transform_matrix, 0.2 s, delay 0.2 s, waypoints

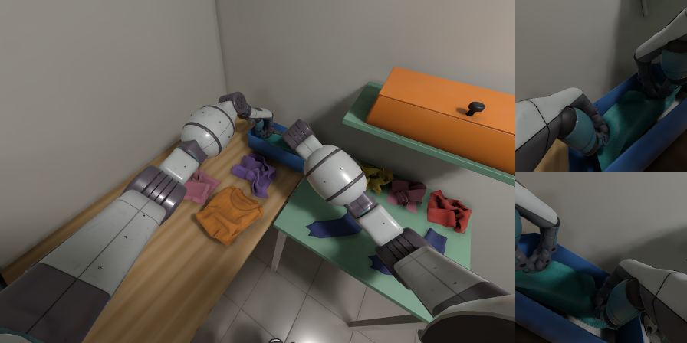R 768 -266 54, 14 -2 -99, 74 -66 12, 0, tips 21 48 152, 30 67 154, 6 69 154. L 886 -137 59, -1 -16 -99, -59 80 -12, 0, tips 22 -49 152, 30 -67 154, 6 -68 154. Base. Head -7 51. Camera 156 -9 695, 62 -8 -78, -12 -99 0
right matrix: 0.653 0.744 0.140 0.768 0.754 -0.657 -0.023 -0.266 0.075 0.120 -0.990 0.054; gripper: 0.000; thumb: 0.021 0.048 0.152; index: 0.030 0.067 0.154; middle: 0.006 0.069 0.154
left matrix: -0.805 -0.594 -0.011 0.886 -0.585 0.795 -0.159 -0.137 0.103 -0.122 -0.987 0.059; gripper: 0.000; thumb: 0.022 -0.049 0.152; index: 0.030 -0.067 0.154; middle: 0.006 -0.068 0.154
base: 0.000 0.000 0.000
head: -0.122 0.894

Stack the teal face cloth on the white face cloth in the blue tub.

right matrix: 0.659 0.738 0.146 0.769 0.750 -0.660 -0.047 -0.272 0.062 0.140 -0.988 0.050; thumb: 0.021 0.047 0.152; middle: 0.006 0.068 0.153
left matrix: -0.801 -0.598 0.008 0.891 -0.591 0.790 -0.162 -0.140 0.091 -0.134 -0.987 0.055; thumb: 0.022 -0.047 0.152; index: 0.030 -0.068 0.154
